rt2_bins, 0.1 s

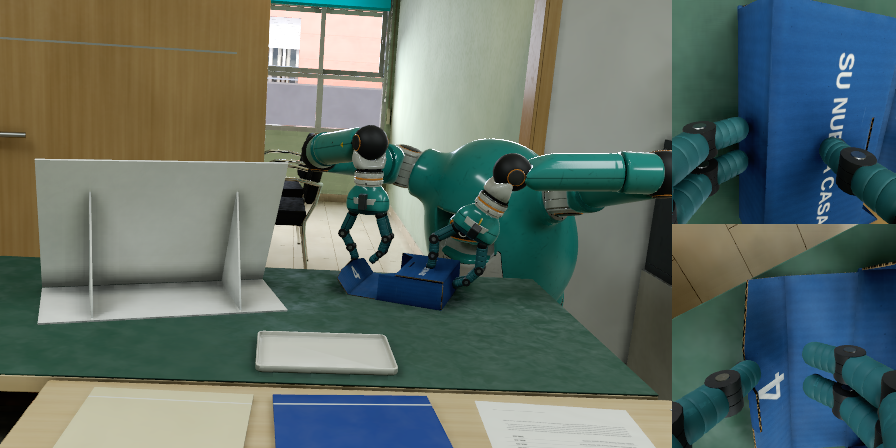R 558 -2 55, 0 3 -100, -35 94 3, 26, tips 0 -24 146, 12 20 146, -12 19 146. L 531 179 55, 17 -42 -89, 32 -83 45, 44, tips 0 31 146, 12 -30 146, -12 -30 146. Base. Camera 1769 898 447, -76 -62 -21, -64 77 6

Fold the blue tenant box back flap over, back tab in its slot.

0 128 127 128 129 129 128 236 128 128 128 128 129 128 128 129 128 128 128 128 128 128 128 195 128 128 128 128 128 128 128 128 128 128 128 128
